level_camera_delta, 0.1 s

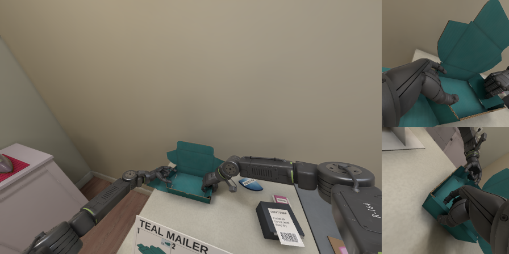R 93 606 347, 9 100 -1, -99 9 14, 11, tips 13 24 104, 18 59 104, 5 37 62, -8 34 55, -18 33 49. L -100 590 415, 92 32 -23, -22 -6 -97, 38, tips 16 -7 104, 18 -78 106, 5 -36 62, -9 -34 56, -18 -33 50. Base. Camera 1450, 0 55 83, 100 0 0

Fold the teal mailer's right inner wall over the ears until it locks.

R500501501500500500489t500505499i500498500m500500500r500500500l500500500 L503504500499501499504t498503499i500500500m500497503r500500500l501501499 B500500500
